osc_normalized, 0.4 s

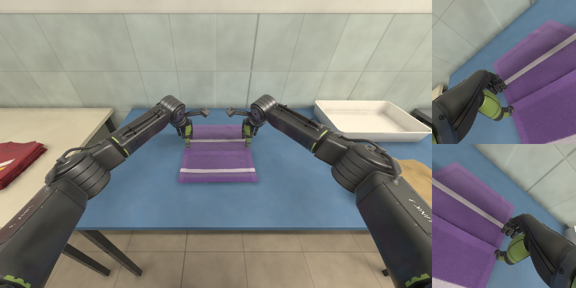R 666 -130 845, -11 3 -99, 99 0 -11, 44, tips 15 17 124, 21 77 125, 4 77 125, -12 76 122, -28 79 109. L 665 115 845, -10 -4 -99, -99 -1 10, 44, tips 15 -17 124, 21 -76 125, 4 -77 125, -12 -76 122, -28 -79 109. Base. Head 0 42. Camera 101 0 1329, 75 0 -67, 0 -100 0

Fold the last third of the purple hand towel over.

[0.022, 0.000, -0.017, 0.000, 0.000, 0.000, 0.08, 0.000, 0.000, 0.000, 0.000, 0.000, 0.000, 0.000, 0.000, 0.000, 0.000, 0.000, 0.000, 0.000, 0.000, 0.000, 0.022, 0.000, -0.017, 0.000, 0.000, 0.000, 0.07, 0.000, 0.000, 0.000, 0.000, 0.000, 0.000, 0.000, 0.000, 0.000, 0.000, 0.000, 0.000, 0.000, 0.000, 0.000, 0.502, 0.000, 0.003, 0.000, 0.000]
